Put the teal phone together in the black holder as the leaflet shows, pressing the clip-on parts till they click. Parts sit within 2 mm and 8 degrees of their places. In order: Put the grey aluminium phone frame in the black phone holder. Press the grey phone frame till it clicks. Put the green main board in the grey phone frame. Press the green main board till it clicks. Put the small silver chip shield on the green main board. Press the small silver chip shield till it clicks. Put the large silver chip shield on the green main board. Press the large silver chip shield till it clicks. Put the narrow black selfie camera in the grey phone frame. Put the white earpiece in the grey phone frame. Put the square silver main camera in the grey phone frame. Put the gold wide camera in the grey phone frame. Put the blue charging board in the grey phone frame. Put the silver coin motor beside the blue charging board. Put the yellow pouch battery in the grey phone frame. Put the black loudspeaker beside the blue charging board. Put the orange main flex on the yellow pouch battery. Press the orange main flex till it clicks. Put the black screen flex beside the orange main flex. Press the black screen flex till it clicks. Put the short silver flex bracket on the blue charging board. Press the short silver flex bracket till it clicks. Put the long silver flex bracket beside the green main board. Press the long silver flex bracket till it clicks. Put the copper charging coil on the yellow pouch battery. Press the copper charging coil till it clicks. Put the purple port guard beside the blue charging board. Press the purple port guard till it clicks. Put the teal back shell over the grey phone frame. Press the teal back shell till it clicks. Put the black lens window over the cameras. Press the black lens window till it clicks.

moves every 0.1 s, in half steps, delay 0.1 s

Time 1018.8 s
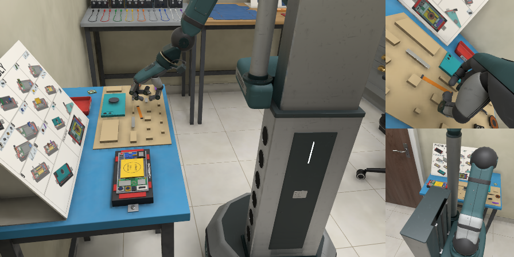C532 R464622497496600500401496489006t517532606i518563608m506544574e543497510

R484526478500496500500
R479536473500494500500
R479538473500494500500
R489532482
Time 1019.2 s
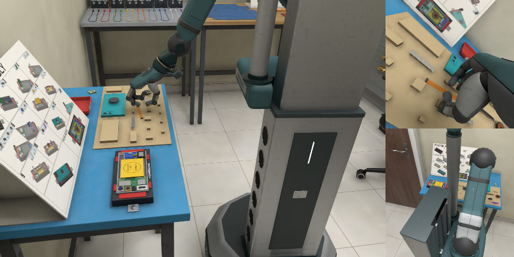C532 R461626494496600500401496486006t517532606i518563608m506544574e538501508

R496522492
R501510498
hold
hold
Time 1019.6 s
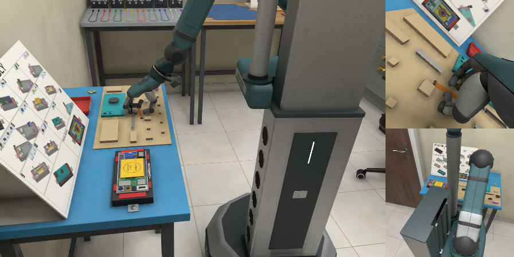C532 R460631492496600500401496485006t517532606i518563608m506544574e534504507

Rt500505500i500495500
hold
Ri500495500
Ri500495500
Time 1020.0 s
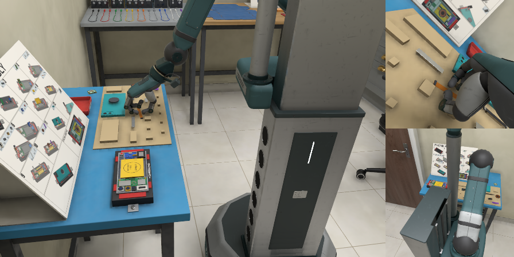C532 R460631492496600500401496485000t517536606i518559608m506544574e534504507

Ri501495500
Rt500501500i501495500
Rt500498500i500499500
Rt500501499i500498499m500500498
